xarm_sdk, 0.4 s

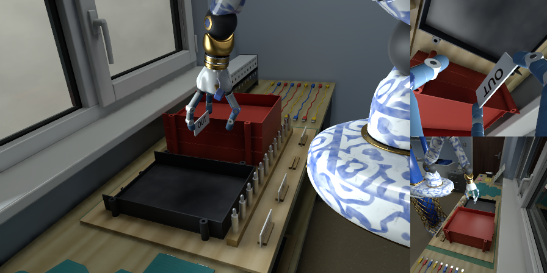R 498 -74 194, 20 -4 -98, 98 1 20, 96, tips 0 -52 147, 52 28 146, -50 27 146. Base. Camera 152 642 519, 41 -81 -42, -90 -42 -8
arm.set_servo_cartesian([498.1, -74.0, 193.7, 168.6, 2.5, 90.1])
arm.set_gripper_position(575)
arm.move_thumb(0.0, -52.5, 146.8)
arm.move_index(51.6, 27.6, 146.5)
arm.move_middle(-50.5, 26.6, 146.3)
base.move(0.0, 0.0, 0.0)

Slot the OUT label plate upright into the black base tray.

arm.set_servo_cartesian([583.3, -12.5, 191.1, 168.3, 3.0, 90.0])
arm.set_gripper_position(486)
arm.move_thumb(0.0, -52.7, 146.8)
arm.move_index(45.9, 26.7, 146.7)
arm.move_middle(-44.1, 25.1, 146.4)
base.move(-0.2, -0.1, 0.0)
